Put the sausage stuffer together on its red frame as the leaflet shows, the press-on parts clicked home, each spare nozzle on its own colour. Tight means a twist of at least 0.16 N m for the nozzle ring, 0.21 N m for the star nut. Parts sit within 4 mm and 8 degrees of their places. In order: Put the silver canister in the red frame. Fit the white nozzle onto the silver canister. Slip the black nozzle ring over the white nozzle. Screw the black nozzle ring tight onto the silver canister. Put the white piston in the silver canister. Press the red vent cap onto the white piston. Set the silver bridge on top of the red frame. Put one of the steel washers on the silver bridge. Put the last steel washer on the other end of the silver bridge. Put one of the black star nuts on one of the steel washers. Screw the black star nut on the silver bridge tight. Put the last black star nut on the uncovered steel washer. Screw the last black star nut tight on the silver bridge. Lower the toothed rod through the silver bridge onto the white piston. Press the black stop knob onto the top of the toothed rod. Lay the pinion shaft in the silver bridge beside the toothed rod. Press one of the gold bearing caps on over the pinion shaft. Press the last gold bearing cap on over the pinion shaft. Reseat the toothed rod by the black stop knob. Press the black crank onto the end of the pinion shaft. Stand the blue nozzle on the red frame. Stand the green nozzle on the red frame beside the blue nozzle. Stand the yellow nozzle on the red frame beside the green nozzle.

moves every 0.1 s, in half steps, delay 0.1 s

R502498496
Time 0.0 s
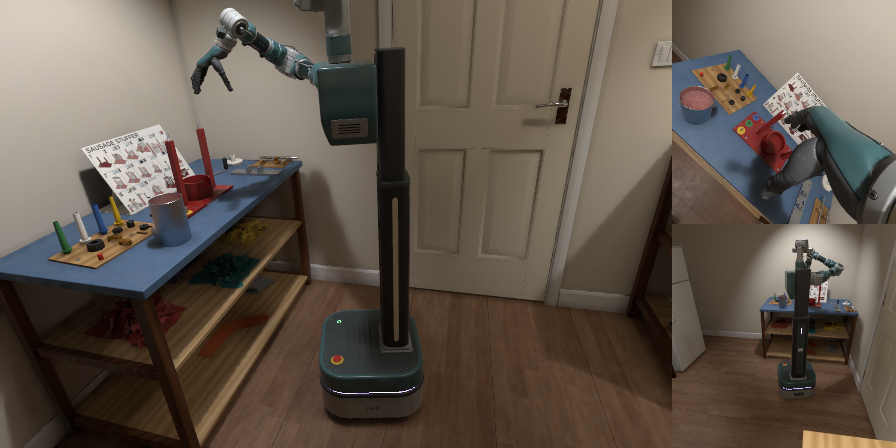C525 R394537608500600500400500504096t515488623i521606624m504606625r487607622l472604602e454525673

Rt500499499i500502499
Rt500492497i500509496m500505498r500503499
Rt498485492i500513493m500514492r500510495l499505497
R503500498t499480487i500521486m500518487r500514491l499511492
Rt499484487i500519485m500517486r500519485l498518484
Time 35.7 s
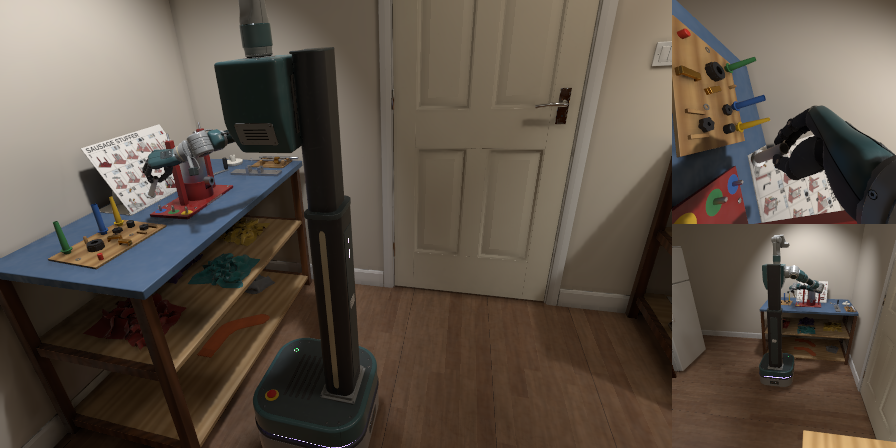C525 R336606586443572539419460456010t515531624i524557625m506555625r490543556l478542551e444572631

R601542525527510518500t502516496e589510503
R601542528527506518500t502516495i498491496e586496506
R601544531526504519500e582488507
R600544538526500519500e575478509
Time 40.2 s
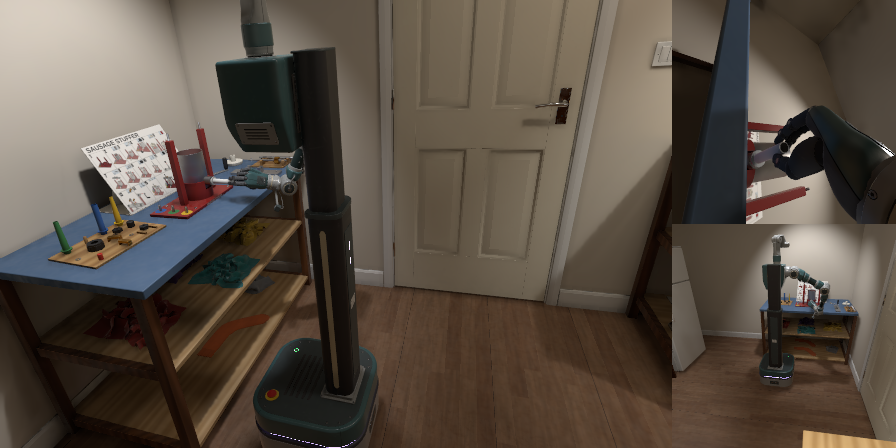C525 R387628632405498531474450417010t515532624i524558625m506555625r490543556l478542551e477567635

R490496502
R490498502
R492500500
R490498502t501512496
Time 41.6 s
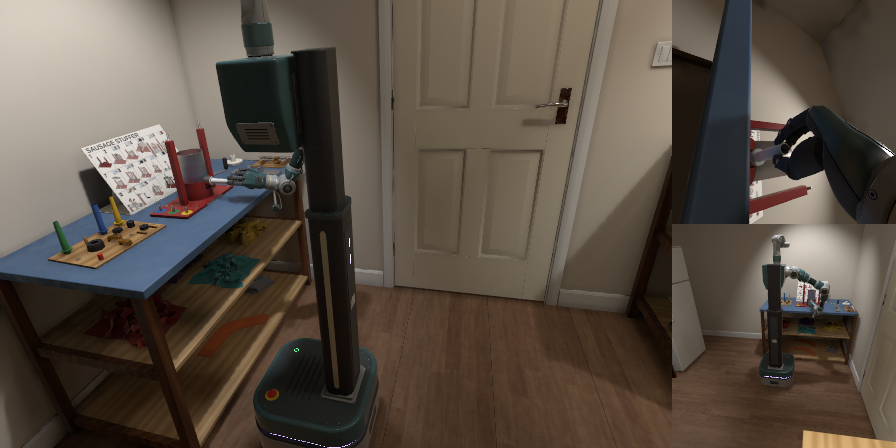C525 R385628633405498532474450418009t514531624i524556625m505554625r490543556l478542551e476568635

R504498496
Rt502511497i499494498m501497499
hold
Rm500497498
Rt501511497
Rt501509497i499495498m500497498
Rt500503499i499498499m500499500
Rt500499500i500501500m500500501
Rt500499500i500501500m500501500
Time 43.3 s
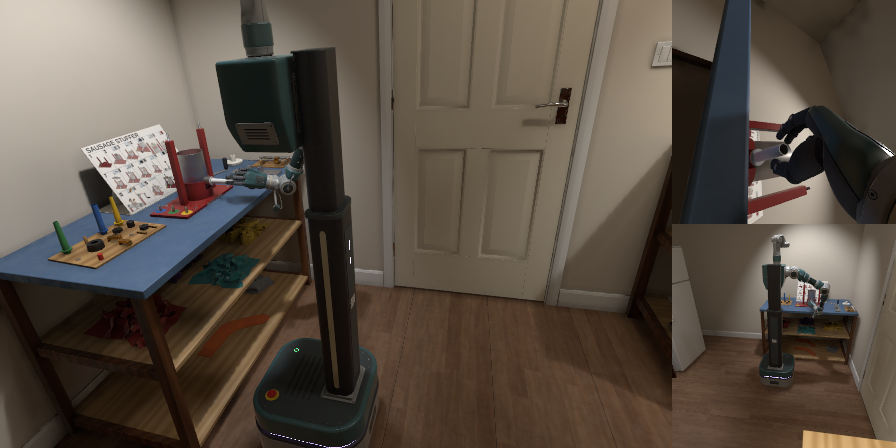C525 R386628632405498532474450418031t515523624i524569625m506570625r490541561l478541556e476567635

R539498485497502500500t500498500i500503500m500502500r500499503l500500502
R534498480487508502500t500492500i499509500m500508500r500500502
R517498477477514503500t500487500i499514500m500513500
R500498469465522505500t500486500i500514500m500514500l501499501
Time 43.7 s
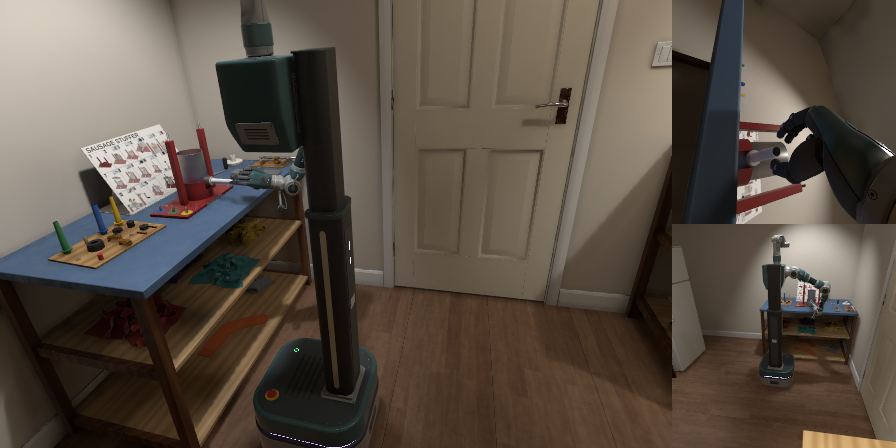C525 R392628630406499534472447420036t515521624i524572625m506572625r490540565l478540559e479566635

R492496462455528506500
R488496458452530506500
R487496456452532506500
R487496456449532506500
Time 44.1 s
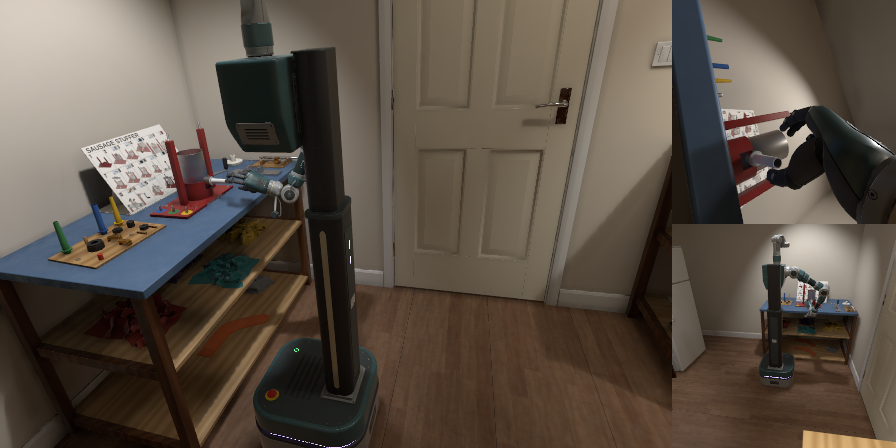C525 R391628624413509549462425446063t515508624i524586625m506586625r490540566l479539560e481571632

R485496458449532506500
R485494461452530506500
R487496462456528505500
R490496470465522505500
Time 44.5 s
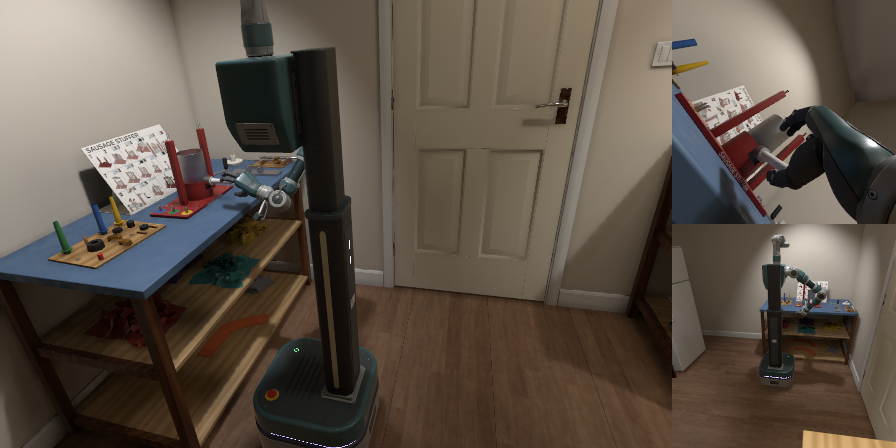C525 R388628616425526561458410487064t515507624i524586625m506586625r490540566l479539560e481579626

R493496479476516505500
R497498489487508502500
hold
hold
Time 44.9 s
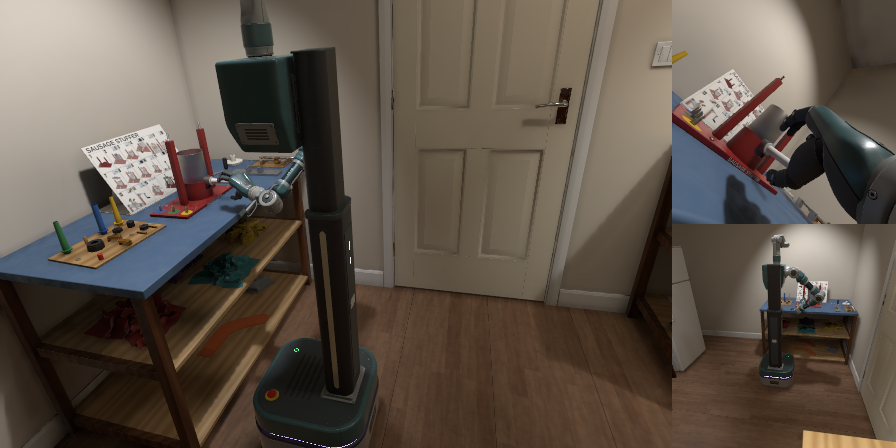C525 R387628611432537564460409510064t515507624i524586625m506586625r490540566l479539560e481585622

hold
B500498507
B499495521
B499491538
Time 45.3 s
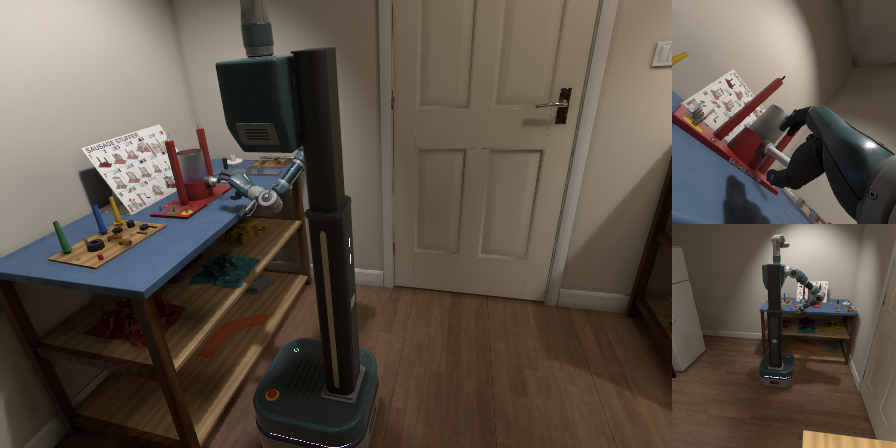C525 R386628611432537563460409509064t515507624i524586625m506586625r490540566l479539560e480584622

B499487551
B499484562
B499483569
B499482573
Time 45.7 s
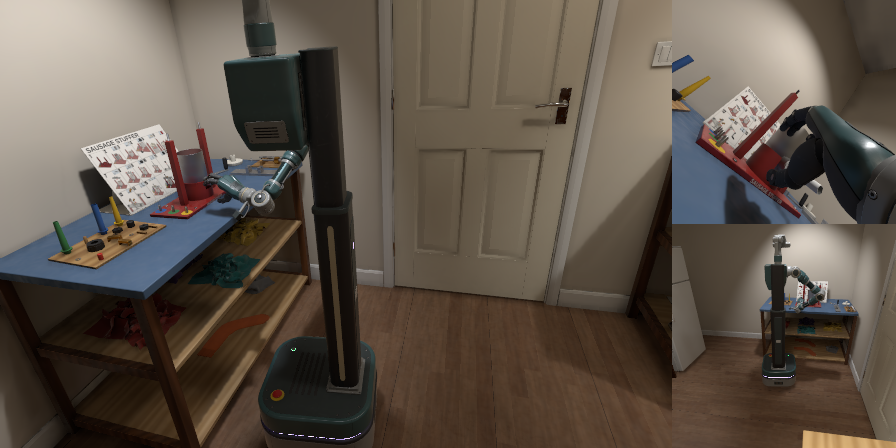C525 R374628603422537551459409503064t515507624i524586625m506586625r490540566l479539560e467584628

B499482574
B499482571
B500484564
B500487554
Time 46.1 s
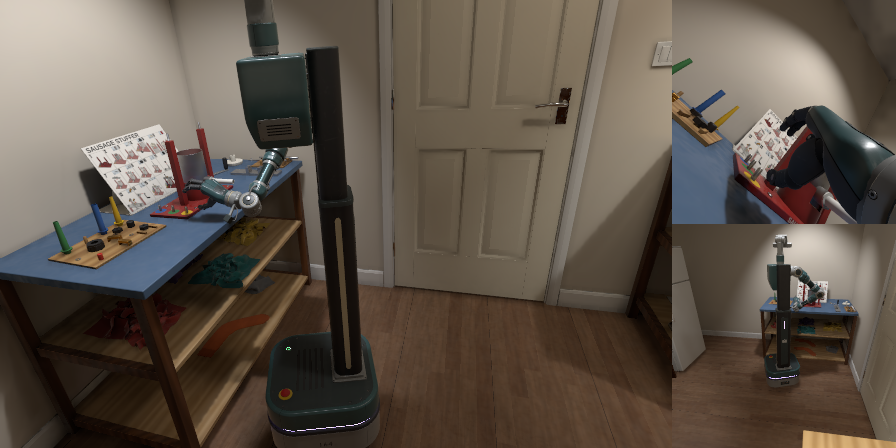C525 R360628589413537534459409494064t515507624i524586625m506586625r490540566l479539560e446584633

B499490542
R501498497 B499493528
B500497512
hold
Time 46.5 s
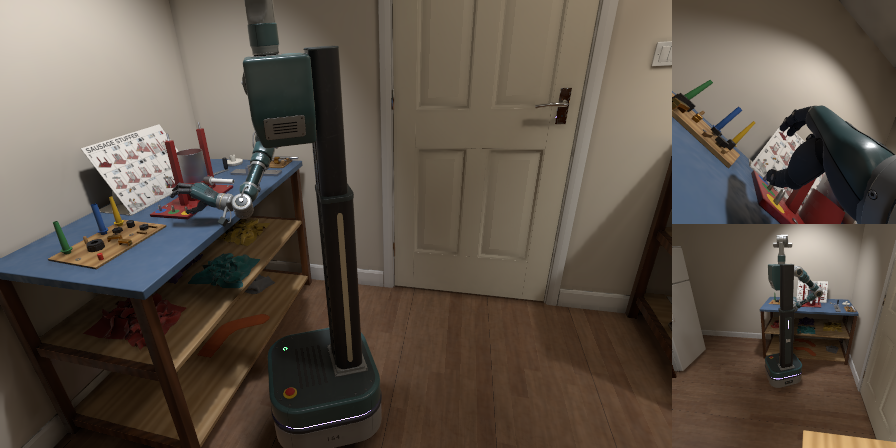C525 R353628580410537524460409489064t515507624i524586625m506586625r490540566l479539560e432585634

hold
hold
hold
R489500491491504497500
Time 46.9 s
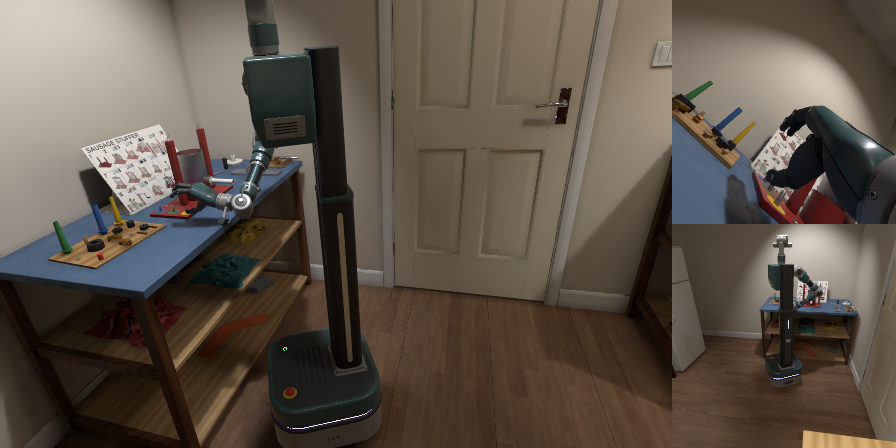C525 R353628580410537524460409489064t515507624i524586625m506586625r490540566l479539560e431584634

R474498479480510490500
R460498466468516485500
R452498461461522483500
R445498459458526480500
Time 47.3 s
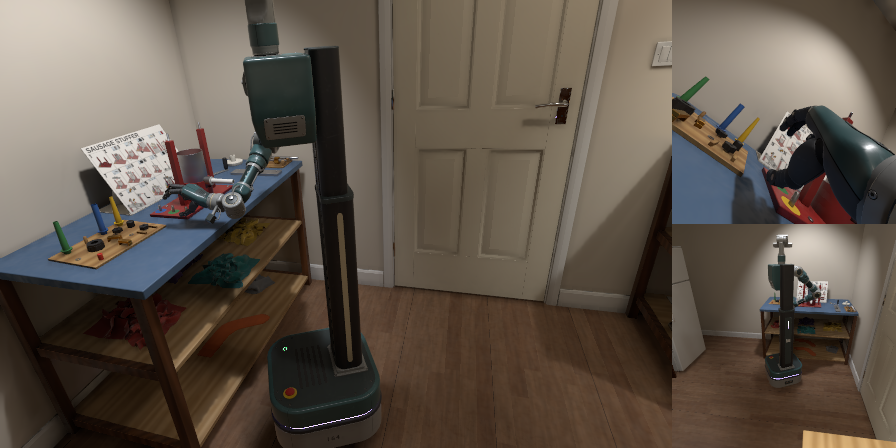C525 R347628576416548524453412509064t515507624i524586625m506586625r490540566l479539560e430588631

R442496455455526478500
R439498454455526478500e466540437
R435498453456528480500e458538427
R431498453458530480500e455536418
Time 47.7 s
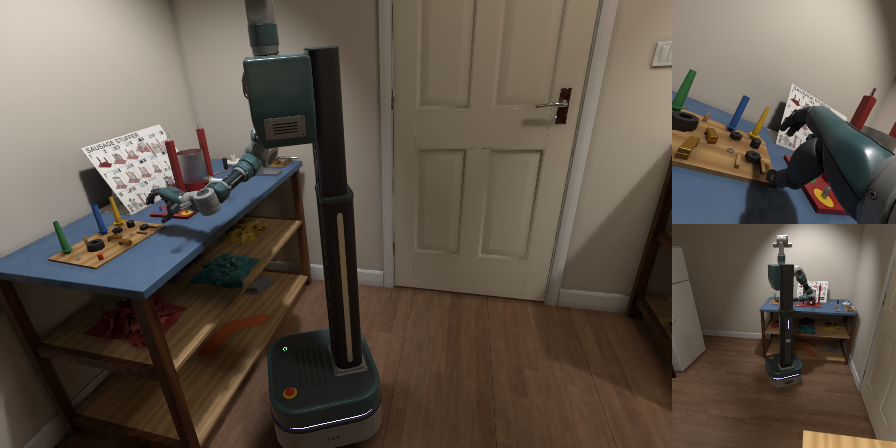C525 R335629567429567520446429545064t515507624i524586625m506586625r490540566l479539560e425597618

R429498449458530480500e452532408
R429498447458530480500e446524402
R426498446456530480500e442514397
R424500446457532482500e437502394
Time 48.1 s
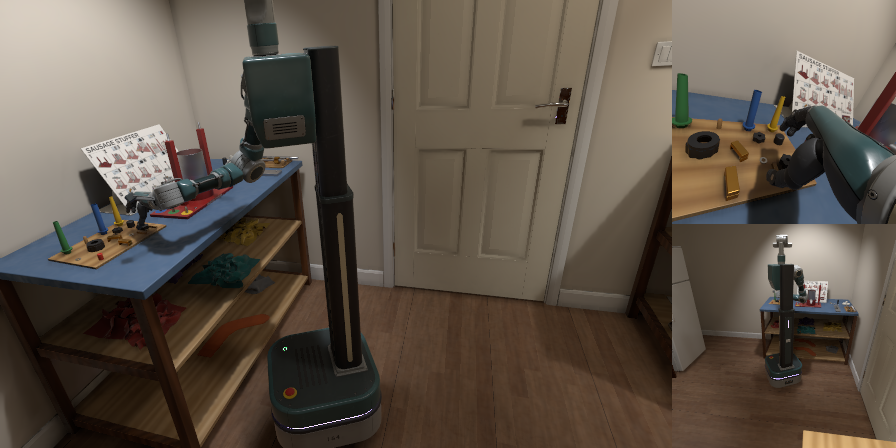C525 R320630556444582510450457575064t515507624i524586625m506586625r490540566l479539560e415604599

R427502448459534484500
R431504448462532485500
R439504452464530486500
R454504460472524490500
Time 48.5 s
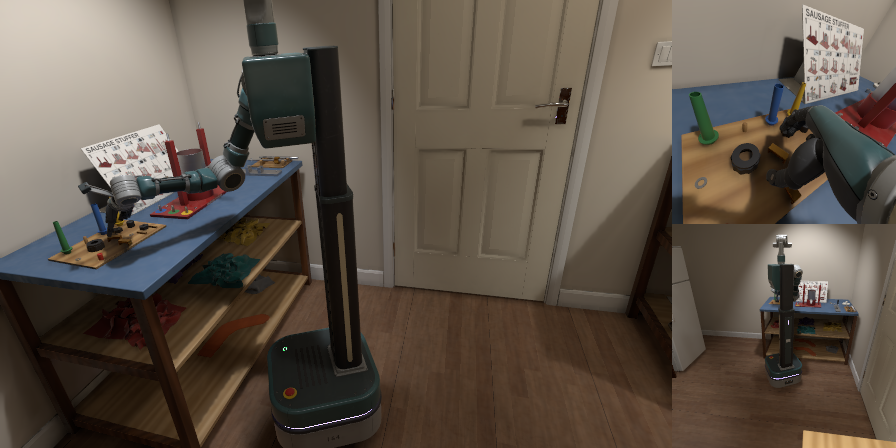C525 R304631544455589496467488594064t515507624i524586625m506586625r490540566l479539560e401603576

R468502472479516494500
R485500486489508497500
hold
hold
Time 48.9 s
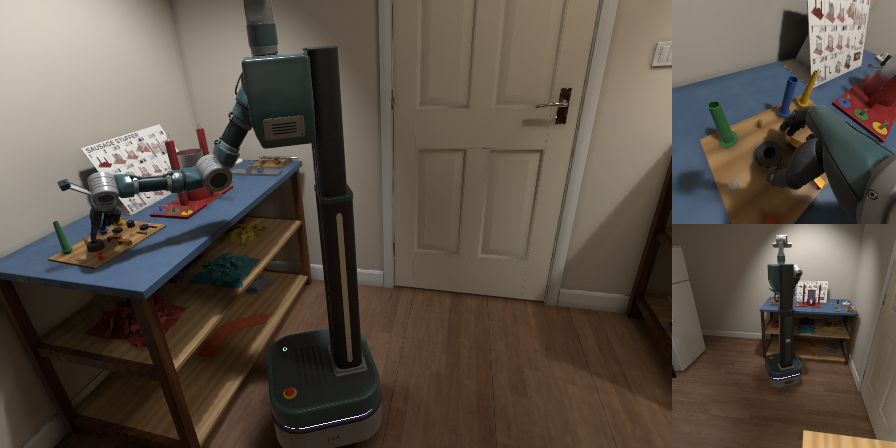C525 R298632539459590488477502597064t515507624i524586625m506586625r490540566l479539560e394598565

hold
R497512497503500501500
R491526497
R488536495
R486538494
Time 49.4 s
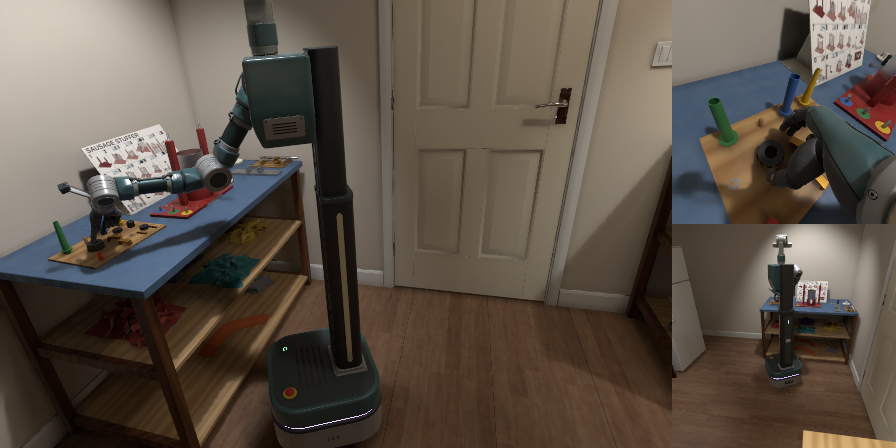C525 R297635539458590489477501597064t515507624i524586625m506586625r490540566l479539560e394598564

R488532495
R492522496
R497510499
hold
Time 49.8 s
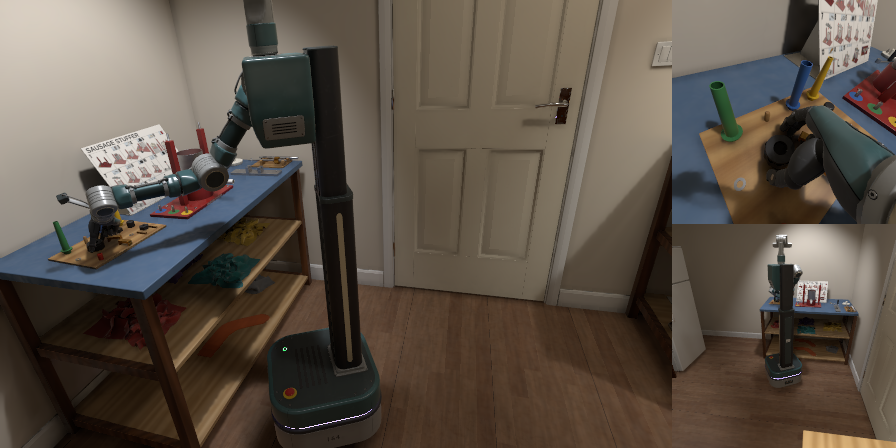C525 R294642538458590489477501597064t515507624i524586625m506586625r490540566l479539560e393597561

hold
Rt500504500i500497500m500497500
Rt500506500i500494500m500495500
hold
Rt500505500i500495500m500495500
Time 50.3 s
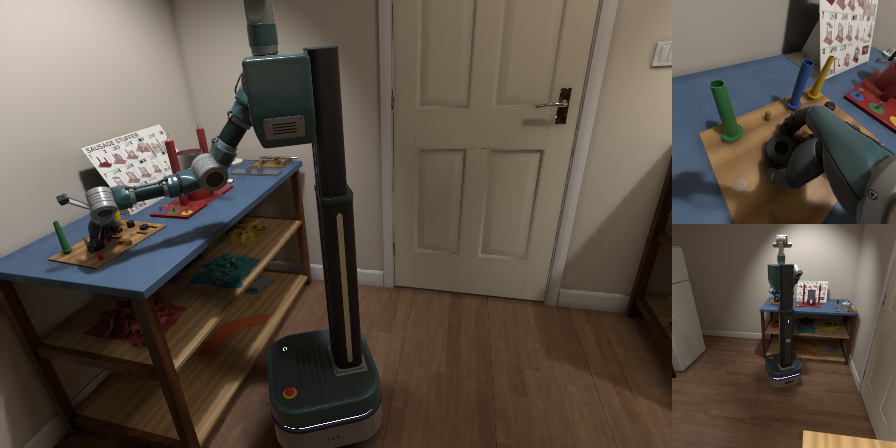C525 R294642538458590489477501597059t515510624i524583625m506585625r490540566l479539560e392596561

R501500497t500504500i500495500m500495500
Rt500504500i500495500m500495500
Rt500504500i500495500m500495500
Rt500499500i499500500m500495500
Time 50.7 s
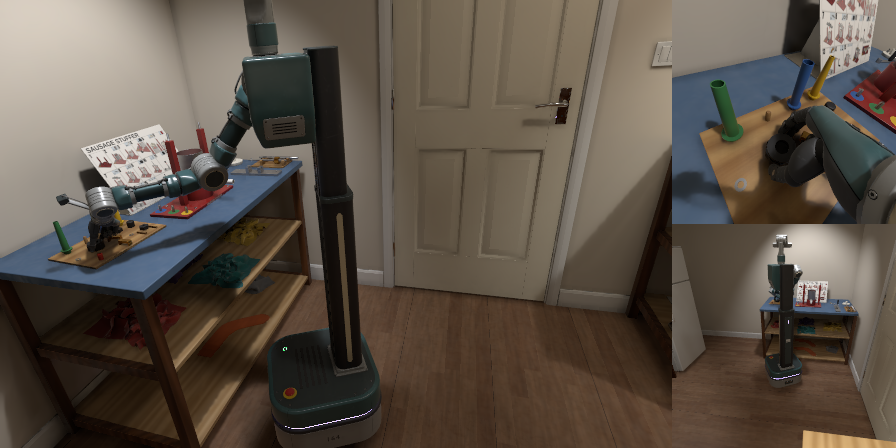C525 R294642538458590489477501597048t515515624i524577625m507580625r490540566l479539560e392596561

Ri500501500
Rt501503500i500498500m499499500
Rt501513498i500494499m499497499r500500498l500500498
R502500499500502500500t501520497i499491499m499493499r500500497
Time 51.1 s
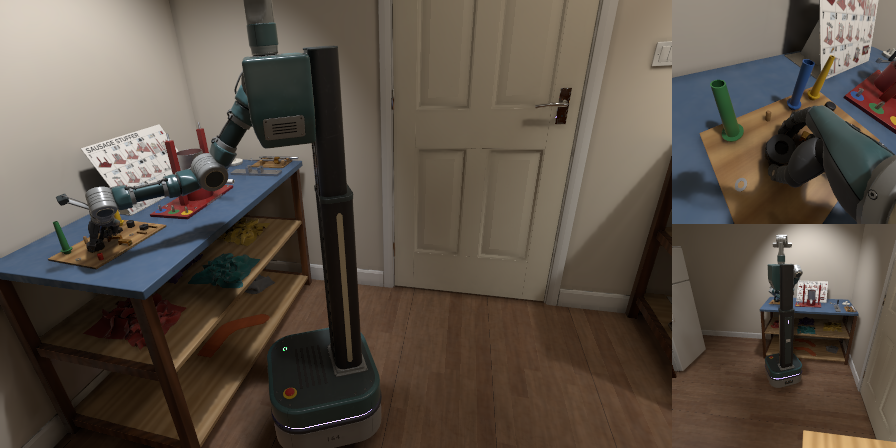C525 R294642538458590489477501597047t515515624i524576625m507577625r490540566l479539560e392596561

Rt501521496i499490498m500491498l501500497
Ri499488498m500490498r500500497
Rt502520496r500500497l501501497
Rr500500497
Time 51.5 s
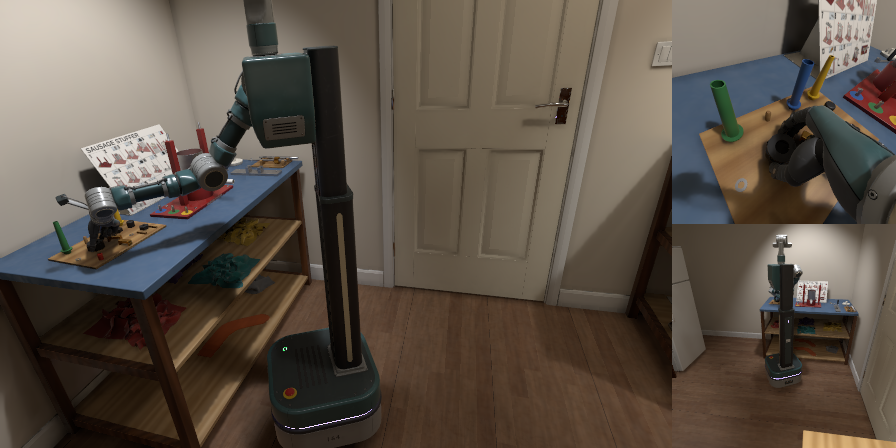C525 R294642538458590490478501597044t514518624i524576625m507577625r490540562l479539557e392596561

Rr500500497l500500498
R504496499r500500497l500500498
R503480497506496500500
R506460498513492500500r500501498l500501498e493498513
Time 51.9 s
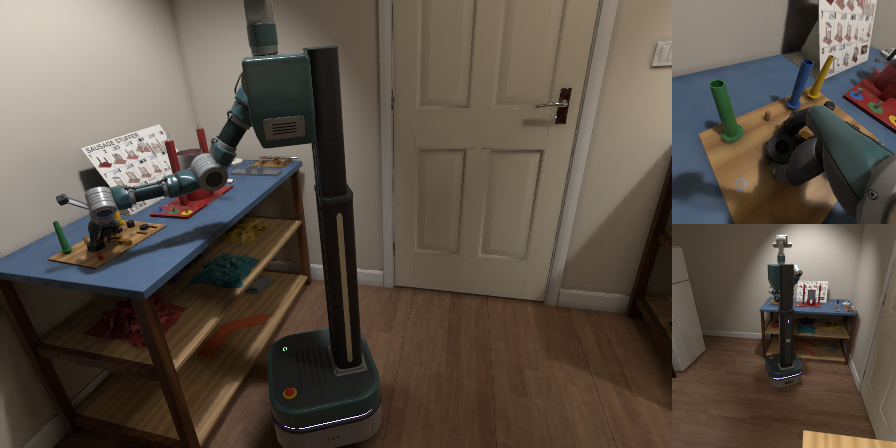C525 R294642538459590490477500597043t515517624i524575625m507576625r490540559l479540553e392596561

R513454502515476500500e504508539
R524464509514458498500
R534476514506446494500r499501499l500501499
R537482518499442490500
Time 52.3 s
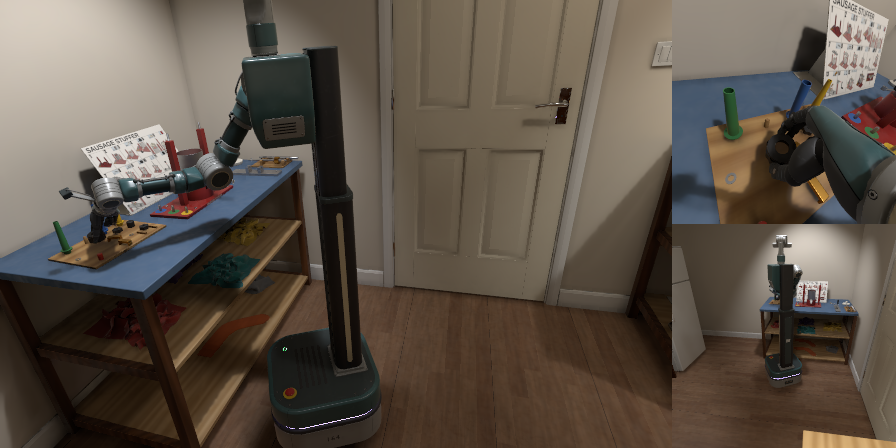C525 R298634539461592490456491590043t515517624i524575625m507576625r491541557l479540552e394599569

R540486519493440485500
R542488520488442481500r500502499l500501499e525496599
R545490522485442480500e521486598
R545492523486442477500e518478591
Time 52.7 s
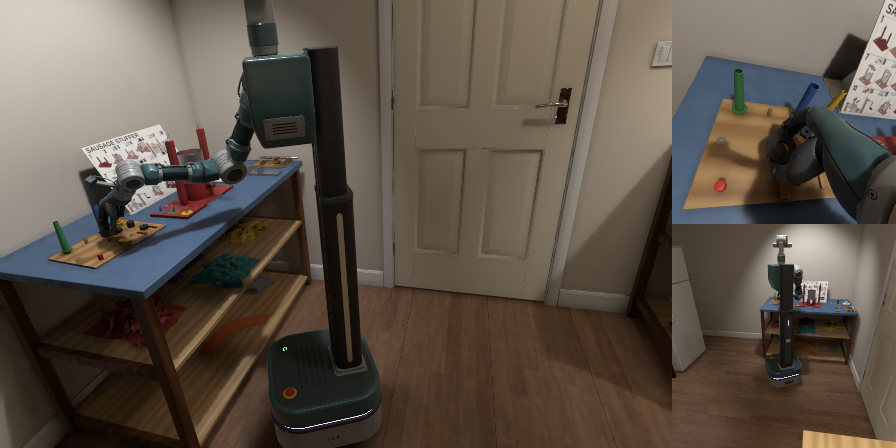C525 R307631543480594472423502563043t515517624i524575625m507576625r490542556l478542551e401601589

R548496527486444475500e514474584
R550496526486444475500e510468577
R553498529486444475500
R556496531487444473500
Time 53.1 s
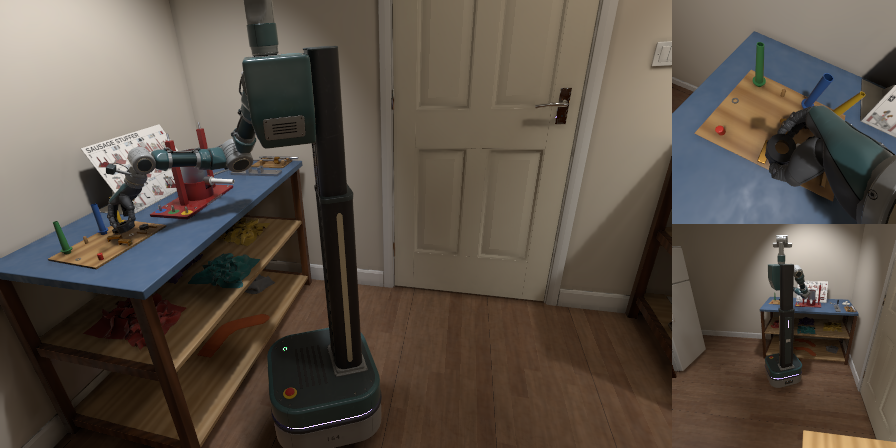C525 R318630548509592461405520526043t515517624i524575625m507576625r490543556l478542551e405596606

R559498534489444472500
R560500536492444473500
R562502537492444475500
R566500538494444475500
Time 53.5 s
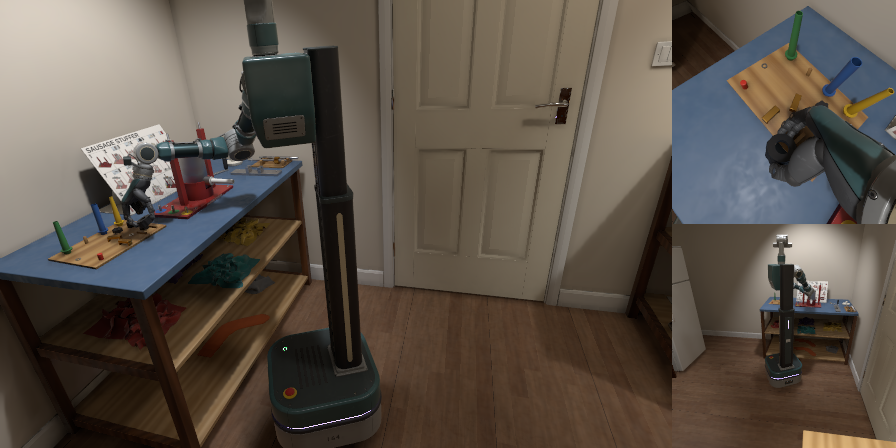C525 R331630555541585466409538485043t515517624i524575625m507576625r490543556l478542551e405589617

R569500539496442474500
R572500542498440475500
R575502545502440479500
R578502547503440482500
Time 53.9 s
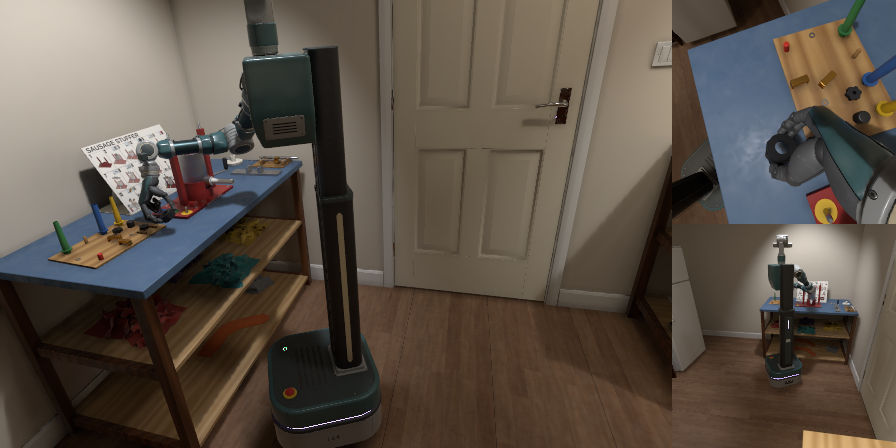C525 R347631565564576488431551449043t515517624i524575625m507576625r490543556l478542551e405584622

R578500549505440484500
R579500551508440487500
R580500554512440490500
R581500556514440491500
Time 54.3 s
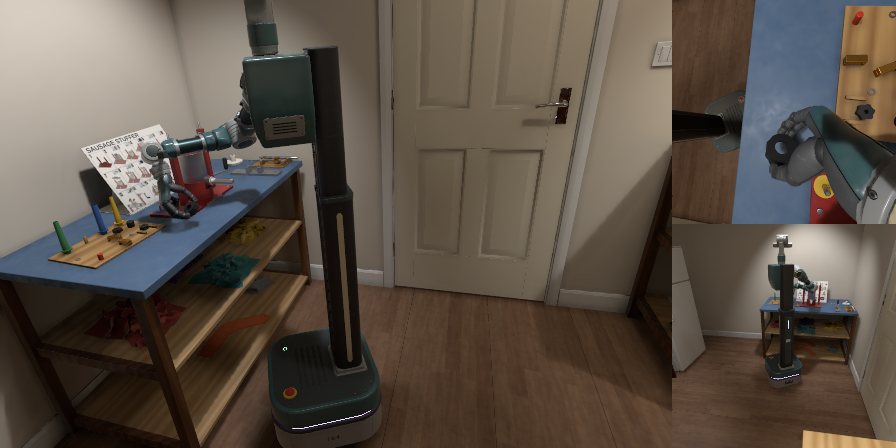C525 R364631577569569522464559428043t515517624i524575625m507576625r490543556l478542551e406580627

R579500557517440495500
R576500560518440498500
R574498561520442502500
R571498559523442505500
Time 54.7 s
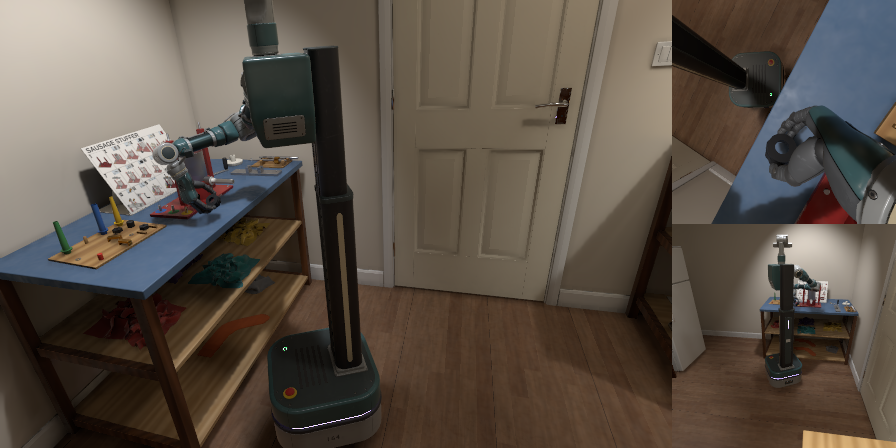C525 R379631591552563558497569427043t514517624i524575625m507576625r490543556l478542551e411575634

R564498557526444509500
R560498557526446511500
R553498557527446512500
R547500556528446514500
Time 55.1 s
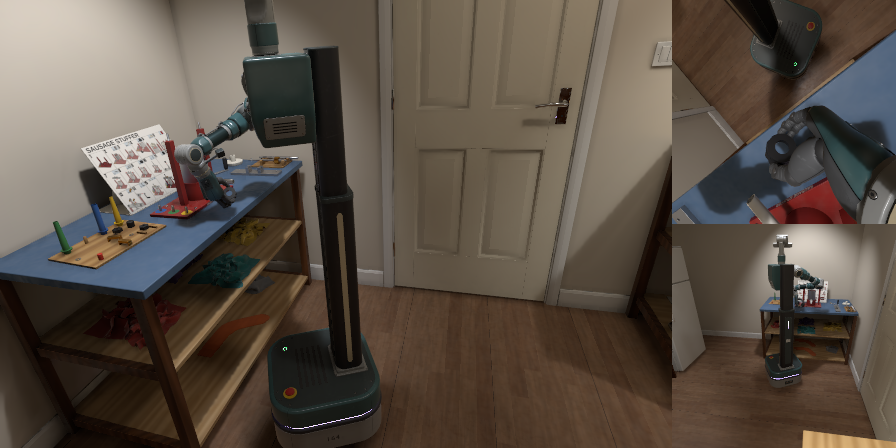C525 R391631604518552583518582445043t515517624i524575625m507576625r490543556l478542551e417567642

R540500553530448516500
R535500550531450518500
R527500546531450518500
R520500544533450517500
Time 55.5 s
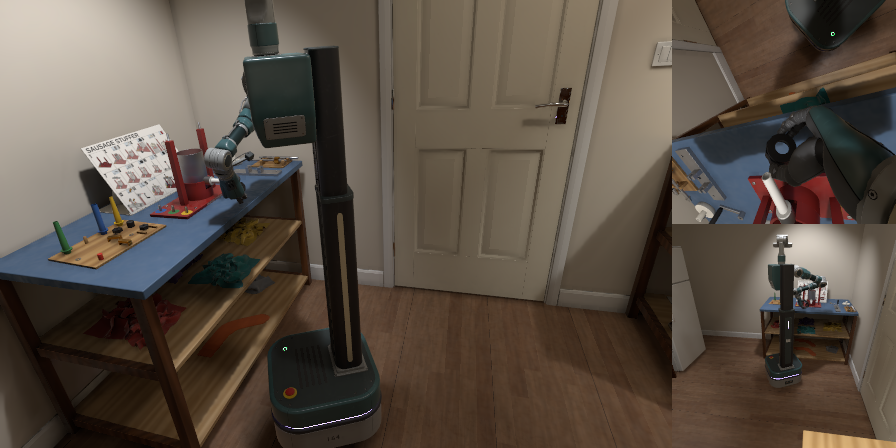C525 R398630616479532592523593473043t515517624i524575625m507576625r490543556l478542551e422561646

R513500540535450516500
R508502537535450516500
R499502532531450513500t503520496i498489498
R496500526528454510500
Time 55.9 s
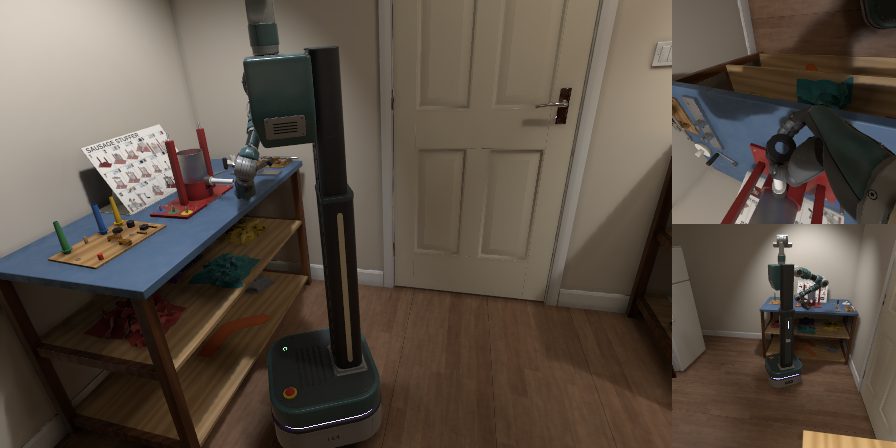C525 R398630625445505583516599505043t515517624i524575625m507576625r490543556l478542551e426559648

R493500519525462507500
R495500510518472505500
R497500503509486503500
hold
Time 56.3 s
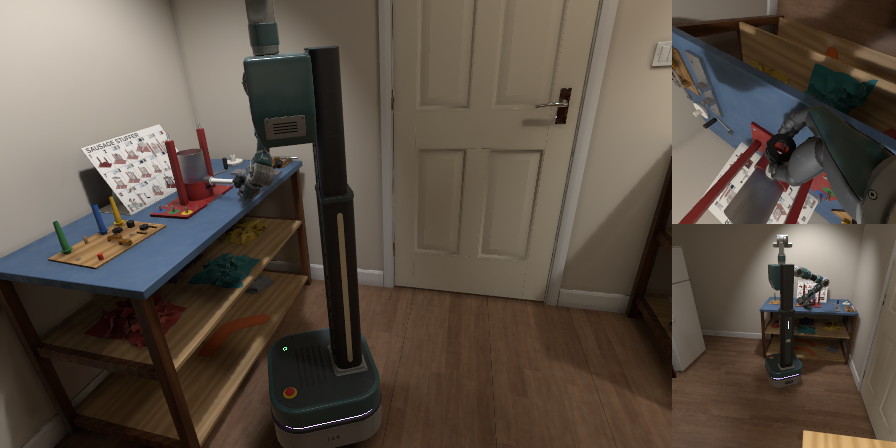C525 R396630628426490567508597523043t515517624i524575625m507576625r490543556l478542551e428559649

hold
R501498497500500500500
hold
R498500501499498498500
R495500504499496496500
R491498505499496496500
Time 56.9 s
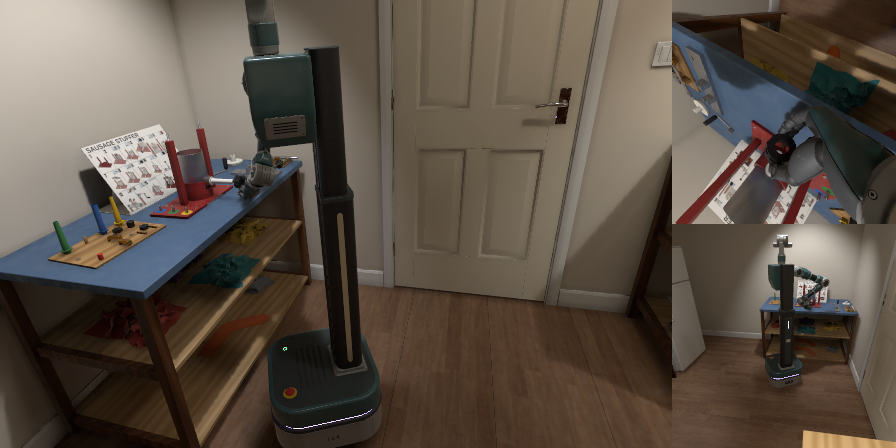C525 R396630628425490566508597524043t515517624i524575625m507576625r490543556l478542551e429559649

R490498503
R488498502
R488500502
R490500501t501520496
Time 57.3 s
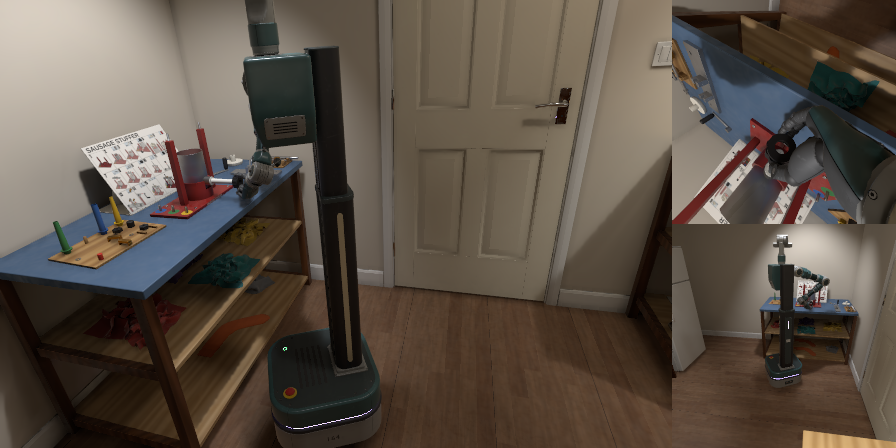C525 R394629629424492564509597523043t515517624i524575625m507576625r490543556l478542551e428557649

R490500501
R490498501
R490498501
R490500501
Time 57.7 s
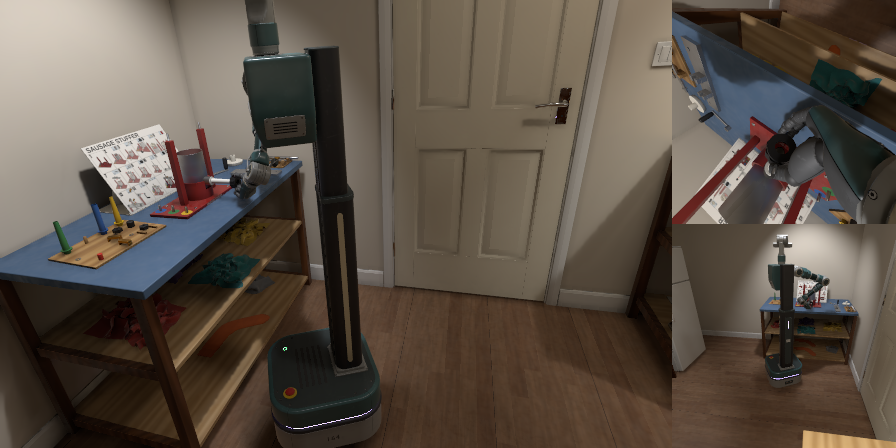C525 R391630630424492564509597523043t515517624i524575625m507576625r490543556l478542551e428556649

R489500504
R489498504
R490498501
R492500501
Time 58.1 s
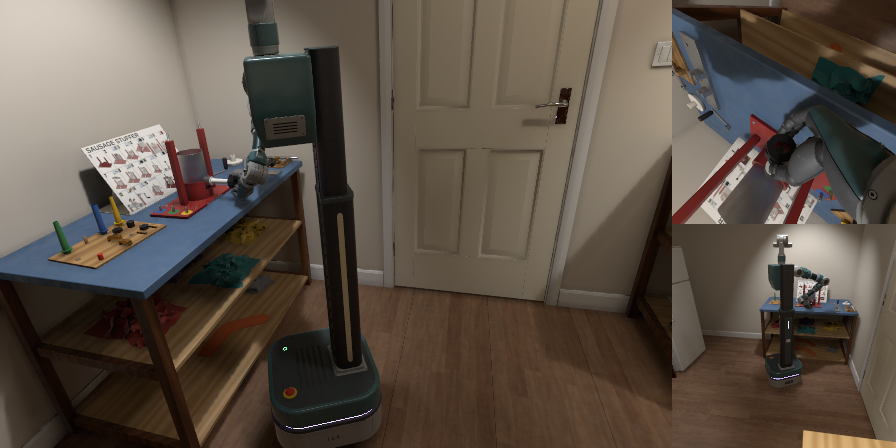C525 R389629631424492564509597523043t515517624i524575625m507576625r490543556l478542551e427555650

R490500501
R490498501
R490498501
R490498503
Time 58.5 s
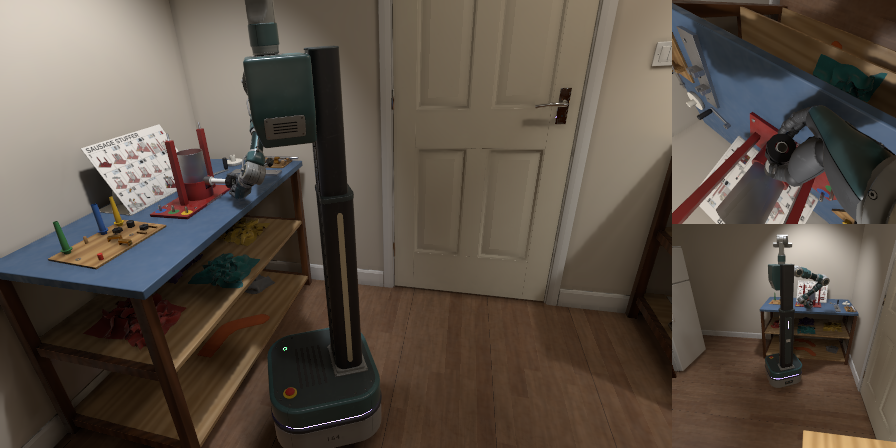C525 R386629631424492564509597523043t515517624i524575625m507576625r490543556l478542551e427555650

R490498503
R490500501
R490500501
R490500501
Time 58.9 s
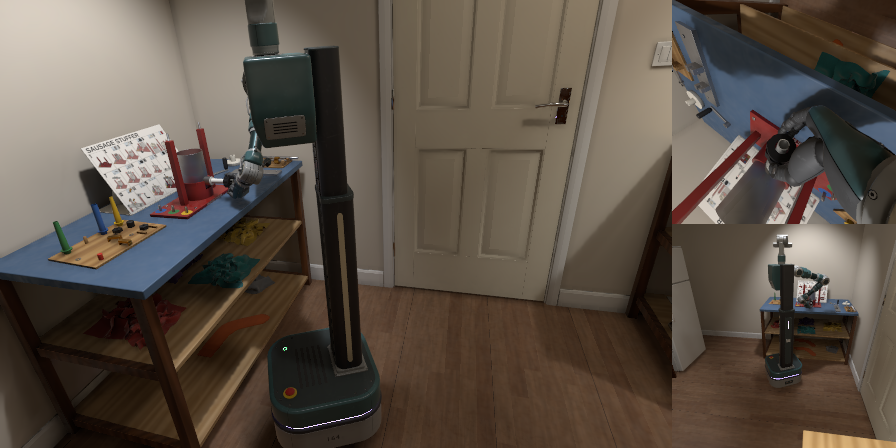C525 R384629632424492564509597523043t515517624i524575625m507576625r490543556l478542551e426555650

R490498503t500520496
R490498503
R490498501
R490498501
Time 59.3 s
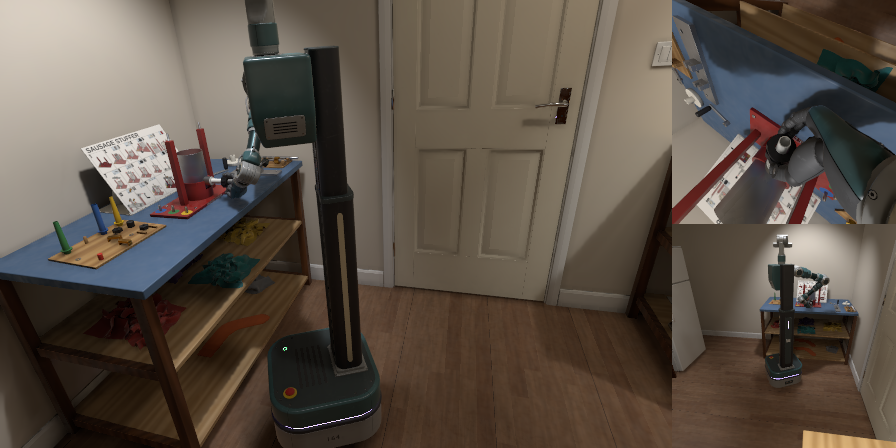C525 R382629633424492564509597523043t514517624i524575625m507576625r490543556l478542551e426554650

R490500501
R488500502
R490498501
R490498503
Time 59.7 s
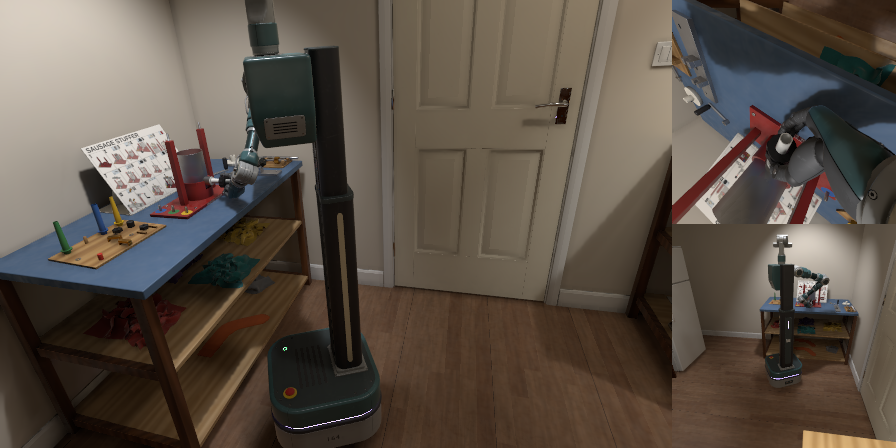C525 R379630634424492564509597523043t513517624i524575625m507576625r490543556l478542551e425554650

R490498503
R490500501
R490500501t503520496m500490497
R490500501
